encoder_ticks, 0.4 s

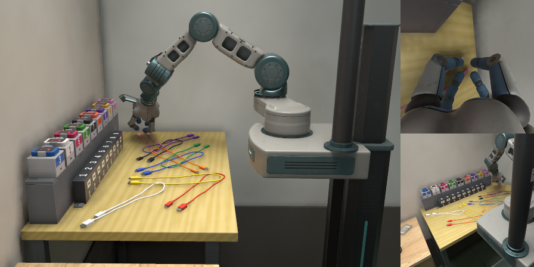R joints 77 -75 50 94 37 11 117, 580 -385 51, 28 -60 -75, -75 -62 22, 28, tips 0 -24 158, 23 0 157, 0 23 157, -23 0 157. Torso joints 588. Base. Camera 267 1257 479, 5 -96 -27, -100 -5 0
2930,1198,2612,3117,2469,2176,3383,28,0,-24,158,23,0,157,0,23,157,-23,0,157,588,0,0,2048

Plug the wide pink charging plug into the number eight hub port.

2918,1202,2658,3107,2488,2136,3407,28,0,-24,158,23,0,157,0,23,157,-23,0,157,588,0,0,2048
